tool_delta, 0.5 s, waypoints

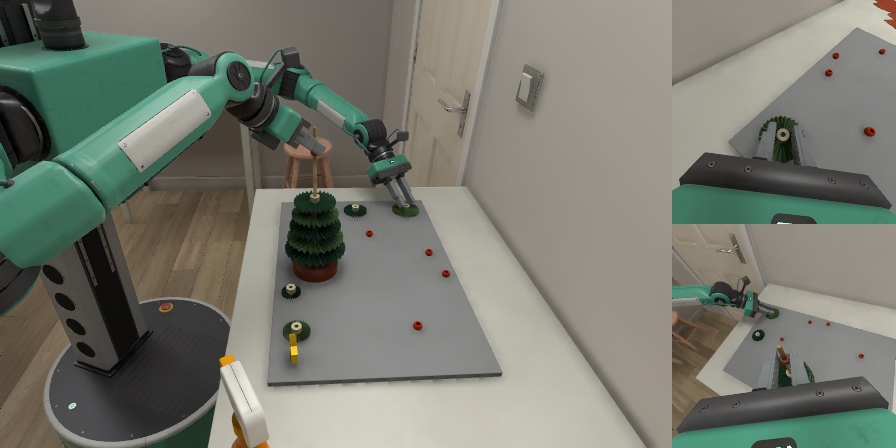R -33 298 714, 61 64 46, 60 0 -80, 16. L 196 552 963, 46 64 -61, -81 1 -59, 23. Base. Camera 591, 1 55 84, 100 -2 0

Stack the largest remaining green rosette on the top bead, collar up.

R437500551500500500499 L499500503500500499493 B500500500
